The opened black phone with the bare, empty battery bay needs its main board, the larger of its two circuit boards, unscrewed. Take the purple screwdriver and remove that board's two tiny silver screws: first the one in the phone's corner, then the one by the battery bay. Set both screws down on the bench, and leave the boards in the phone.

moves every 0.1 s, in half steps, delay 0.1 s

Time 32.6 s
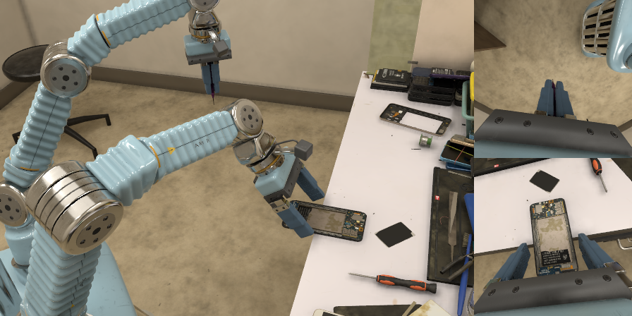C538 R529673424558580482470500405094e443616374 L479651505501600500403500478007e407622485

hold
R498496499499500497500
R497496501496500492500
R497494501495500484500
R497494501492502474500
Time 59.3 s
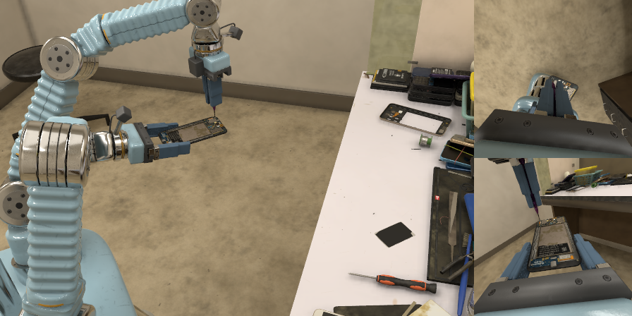C538 R461671489589521541542500409075e429614401 L479659505500600500568500427007e403625502

L498498499500388500500
L499496497500386500500
L499496497502386501500
L499498497502386501500
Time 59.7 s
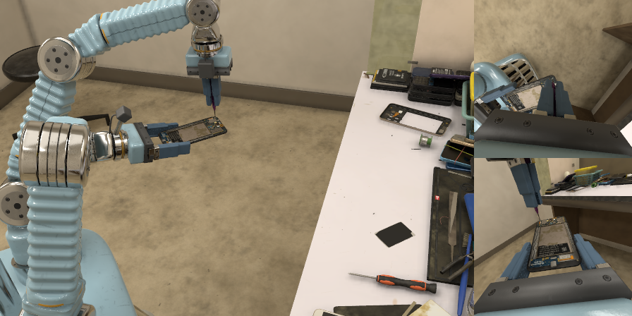C538 R461671489589521541542500409075e429614401 L479659506500600500600500498007e403624500

L498498499500388500500
L497498497500386500500
L497498497500386500500
L499498497500388500500
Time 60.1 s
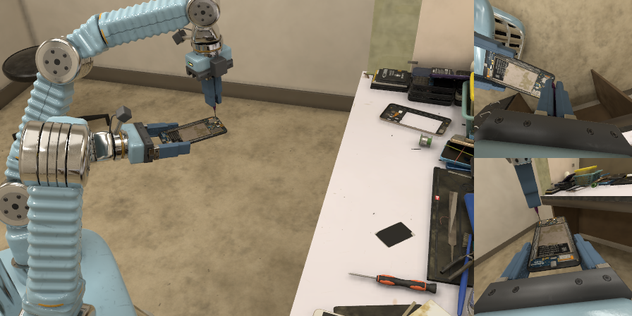C538 R461671489589521541542500409075e429614402 L479659505500600500571500571007e403623497

L498496499500386500500
L499498497500388500500
L499498497501386498500
L499498497501388498500
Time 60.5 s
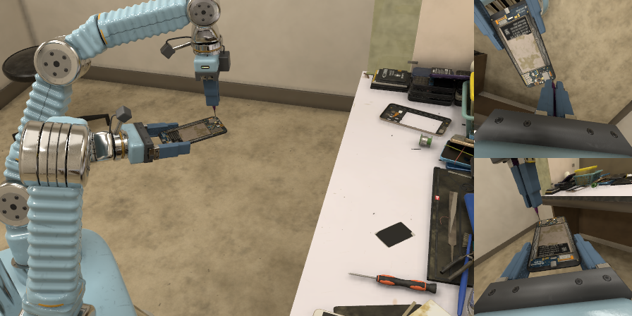C538 R461671489589521541542500409075e429614402 L479659505500600500499500600007e402622495

L499498497500386500500
L499498497500386500500
L501498498500386500500
L501496498500388500500
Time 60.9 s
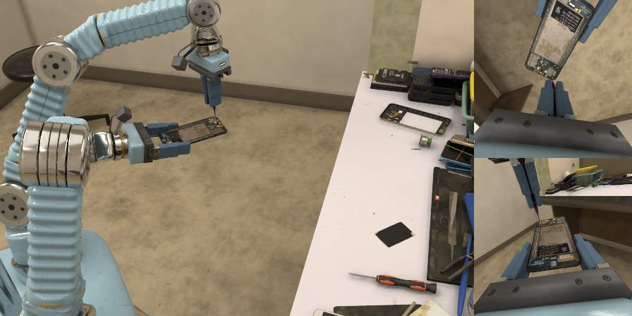C538 R461671489589521541542500409075e429614401 L479659505500600500427500568007e402621492

L501498498500388500500
L499498497500386500500
L498498499500386500500
L501498498500386500500
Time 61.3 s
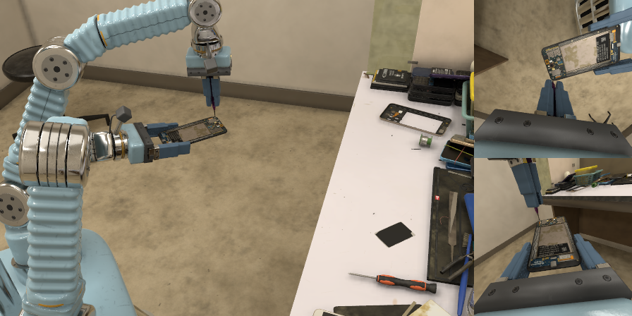C538 R461671489589521541542500409075e429614401 L479659505500600499400500495007e403620490

L501498498502386501500
L501498498502388501500
L498498499501388498500
L498498499501388498500
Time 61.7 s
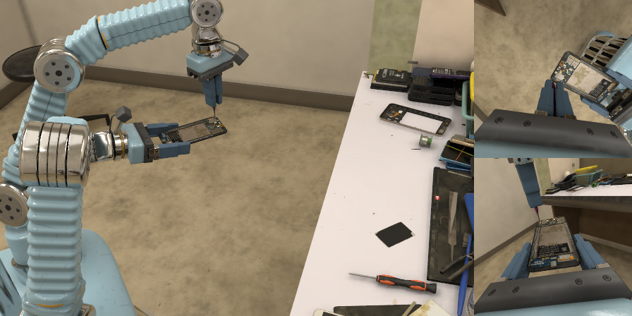C538 R461671489589521541542500409075e429614401 L479659505500600500435500424007e404620487

L498498499500412500500
L501498498501452503500
hold
hold
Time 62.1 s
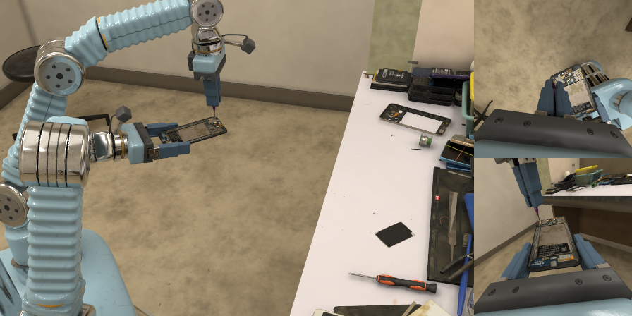C538 R461671489589521541542500409075e429614401 L479659505500600500480500402007e405620484

hold
L498494499
L496492499501508498500
L497492497501544498500
L499494497500586500500
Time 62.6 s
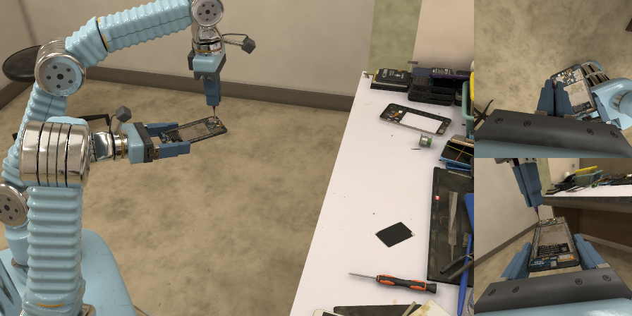C538 R461671489589521541542500409075e429614401 L479659505500600500478500402007e404620484

L499496497500610500500
L498496499500612500500
L496496499500614500500
L498498499499612502500
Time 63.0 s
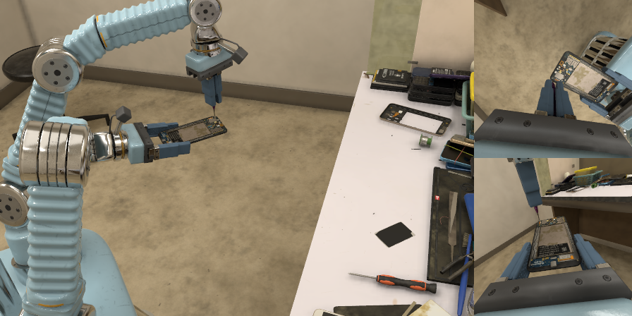C538 R461671489589520541542500409075e429614402 L479658505500600500421501438007e403620487

L498498499500612500500
L499496497500614500500
L498496499500614500500
L498496499500614500500
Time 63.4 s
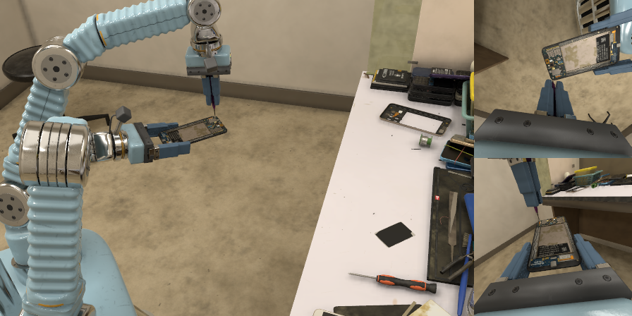C538 R461671489589521541542500409075e429614402 L479659505500600500401500514007e403620490

L498496499500614500500
L498496499500614500500
L498498499500612500500
L498498499500614500500
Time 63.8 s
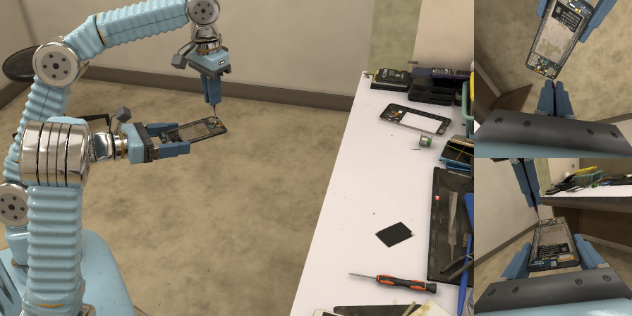C538 R461671489589521541542500409075e429614402 L479658505500600500441500581007e403621493

L498498499500614500500
L500496500502614501500
L501496498502614501500
L501496498500612500500
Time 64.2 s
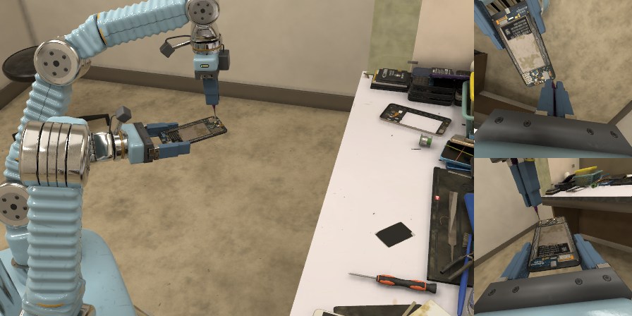C538 R461671489589521541542500409075e429614402 L479658506500600500518500598007e402622496

L498498499500614500500
L500498500500614500500
L501496498500614500500
L501496498500614500500
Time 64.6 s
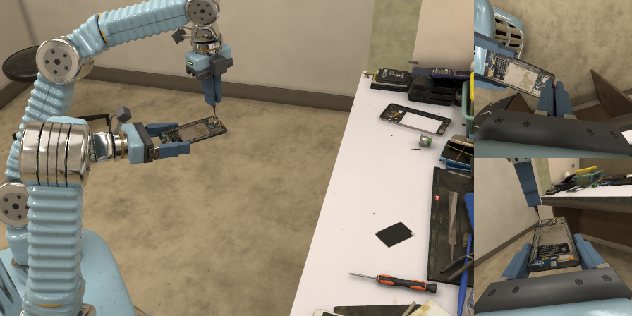C538 R461671489589521541542500409075e429614402 L479659505500600500583500555007e403623498

L499496497501614498500
L499498497500612500500
L499498497500612500500
L501496498500614500500
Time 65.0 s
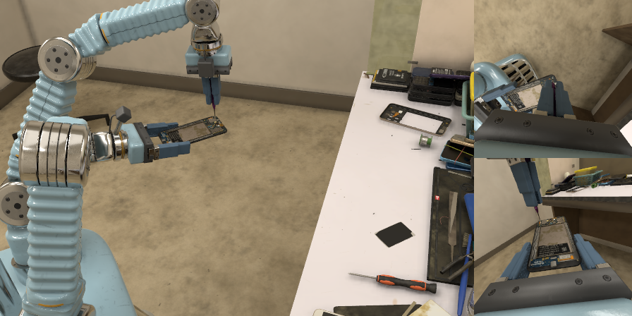C538 R461671489589521541542500409075e429614402 L479658505500600500598500478007e403624501

L499496497500614500500
L499498497500606500500
L499498497500570500500
hold
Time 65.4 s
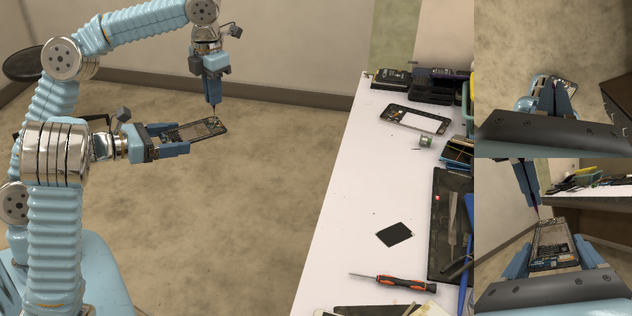C538 R461671489589521541542500409075e429614402 L479659505500600500553500415007e404625503

hold
hold
L501500498
L501502498
hold
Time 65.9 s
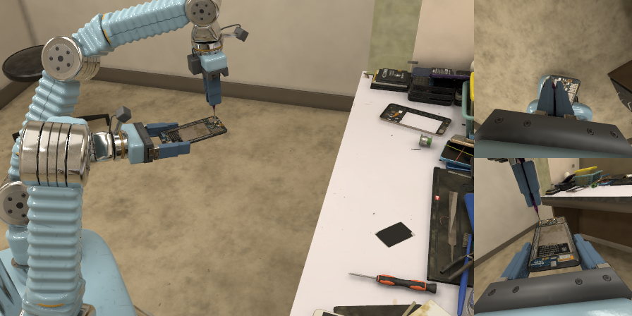C538 R461671489589521541542500409075e429614402 L479659505500600500542500409007e404626503

L498498499
hold
L498498499500502500500
hold
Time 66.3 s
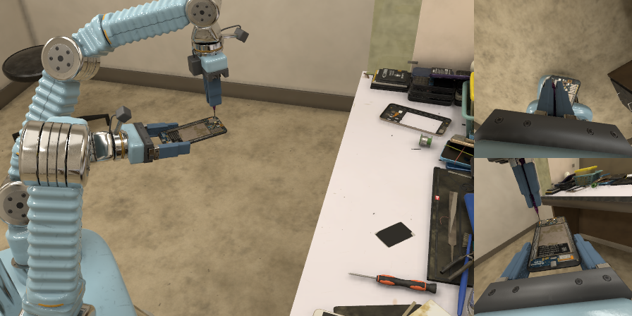C538 R461671489589521541542500409075e429614402 L479659505500600500543500410007e403626503

hold
L499498497500476500500
L499498497500432500500
L498496499500400500500
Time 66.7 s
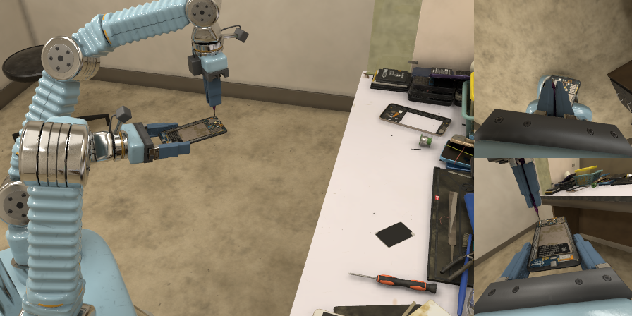C538 R461671489589521541542500409075e429614401 L479659505500600500547500412007e403626503

L498498499500388500500
L498498499500386500500
L498498499500386500500
L499496497502388501500
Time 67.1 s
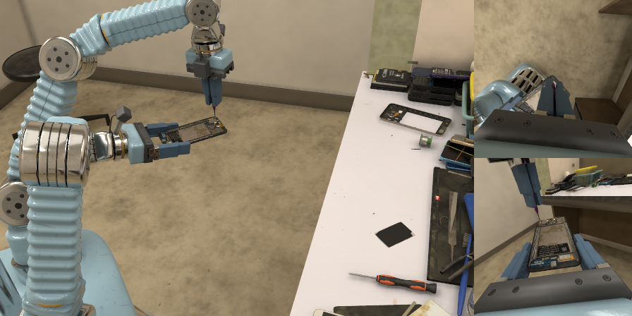C538 R461671489589521541542500409075e429614401 L479659506500600500594500467007e403624501

L499498497502386501500
L499498497500386500500
L498498499500386500500
L496496499500388500500
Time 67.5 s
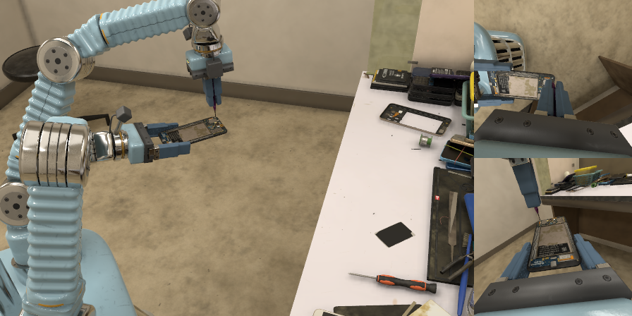C538 R461671489589521541542500409075e429614402 L479659506500600500589500545007e403623499

L497498497500386500500
L499498497500386500500
L499498497500386500500
L499498497500386500500
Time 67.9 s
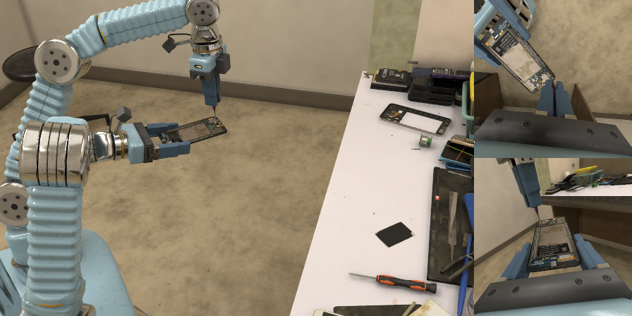C538 R461671489589521541542500409075e429614401 L479659506500600500529500596007e402622496

L499498497501386498500
L501498498500388500500
L499496497500388500500
L499498497500386500500
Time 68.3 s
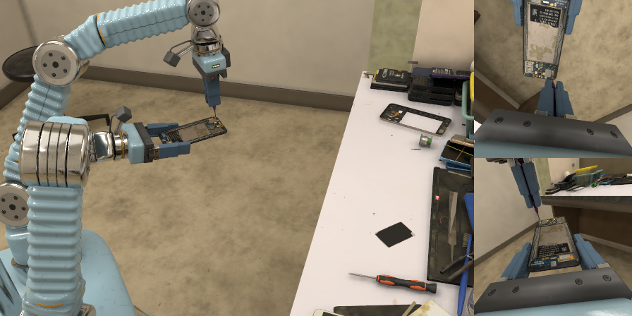C538 R461671489589521541542500409075e429614401 L479659505500600500452500587007e402621494

L499498497500386500500
L501498498500388500500
L501498498502388501500
L501498498502386501500
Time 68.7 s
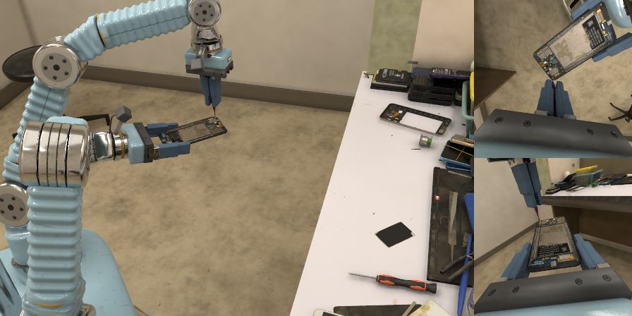C538 R461671489589521541542500409075e429614401 L479659505500600499403500526007e403621491

L500498500500386500500
L498498499501386498500
L499498497501388498500
L499498497502386501500
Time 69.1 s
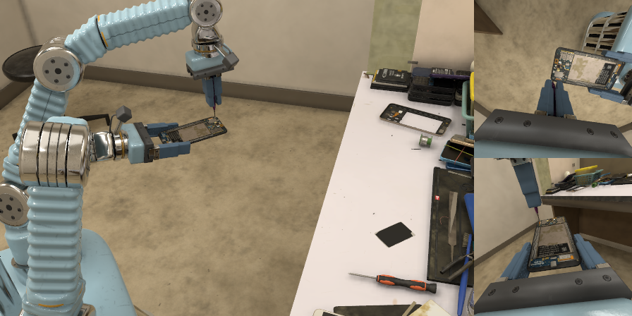C538 R461671489589521541542500409075e429614401 L479659505500600500415500448007e403620488

L500498500500386500500
L500498500500412500500
L498498499500454500500
hold
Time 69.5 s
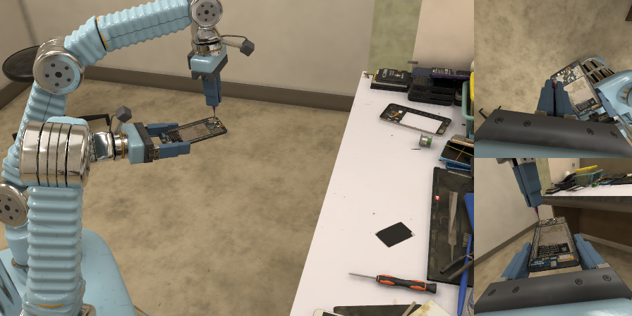C538 R461671489589521541542500409075e429614401 L479659505500600500473500404007e404620485

hold
hold
L499492497
L499490497500506500500
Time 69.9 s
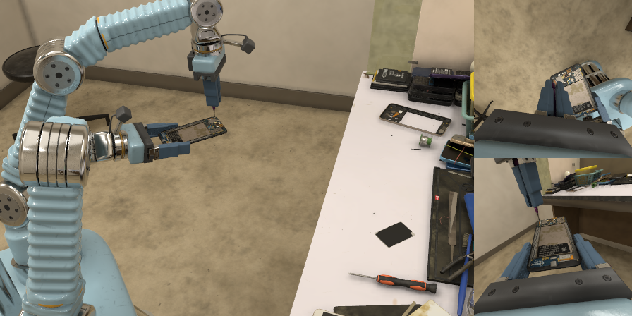C538 R461671489589521541542500409075e429614401 L479659505500600500478500402007e404620485

L499492497500544500500
L498494499500586500500
L498496499500608500500
L499496497500612500500
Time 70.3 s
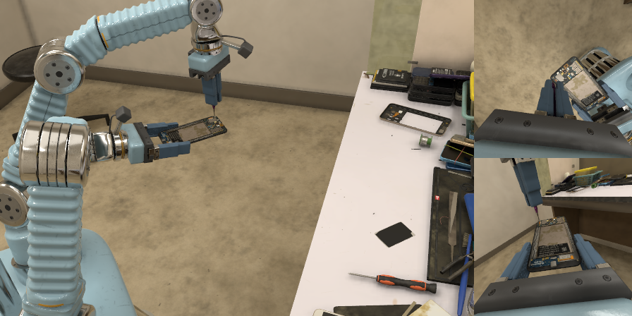C538 R461671489589520541542500409075e429614402 L479658505500600500442500418007e404620486

L499496497500614500500
L499496497500614500500
L498498499500612500500
L498498499500612500500
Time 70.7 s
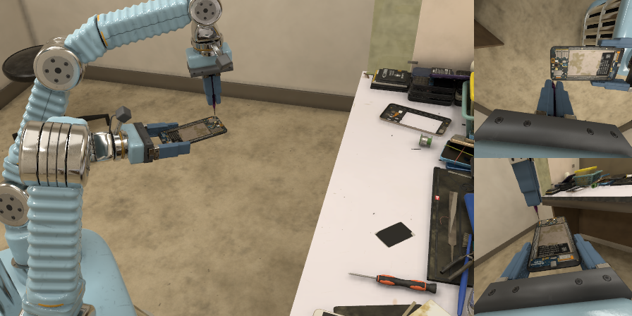C538 R461671489589521541542500409075e429614402 L479658505500600500401500484007e404621489

L498496499500614500500
L496496499500614500500
L498496499500612500500
L498498499500614500500
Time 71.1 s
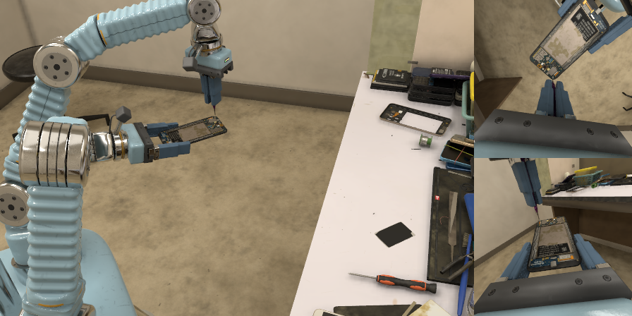C538 R461671489589521541542500409075e429614402 L479658505500600500420500560007e403621492

L499498497500614500500
L498496499500614500500
L500496500500614500500
L500498500500614500500
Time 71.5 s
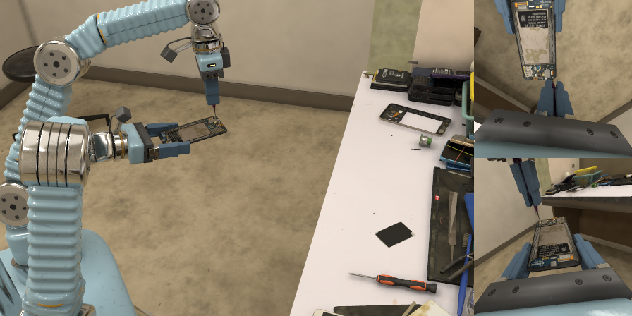C538 R461671489589521541542500409075e429614402 L479658505500600500488500599007e403622495

L498498499500614500500
L498496499500614500500
L501496498500612500500
L501498498500614500500
